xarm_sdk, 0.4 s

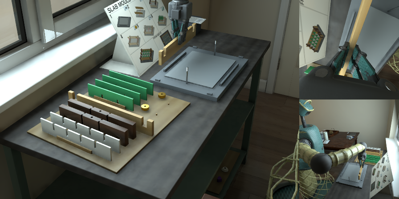R 677 -199 140, 0 2 -100, -97 24 0, 12. Camera 451 1269 754, 20 -83 -52, -97 -23 0
arm.set_servo_cartesian([677.3, -198.7, 139.7, 179.7, 0.9, -103.9])
arm.set_gripper_position(87)

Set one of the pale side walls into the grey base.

arm.set_servo_cartesian([678.9, -213.1, 90.4, 179.9, 0.2, -106.1])
arm.set_gripper_position(3)
